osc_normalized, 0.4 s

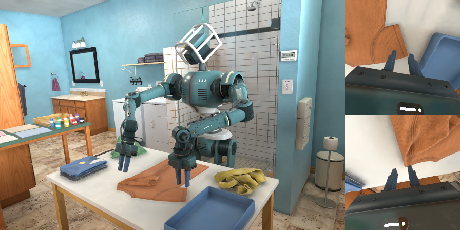R 628 -85 916, 34 1 -94, -1 100 1, 28. L 564 226 907, 1 1 -100, 0 100 1, 32. Base. Camera 1278 776 1382, -76 -62 -20, -63 78 -5

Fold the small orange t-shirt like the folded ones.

[0.059, 0.079, -0.106, 0.000, 0.000, 0.000, 0.85, 0.000, 0.000, 0.000, 0.000, 0.000, 0.000, 0.41, 0.000, 0.000, 0.000]
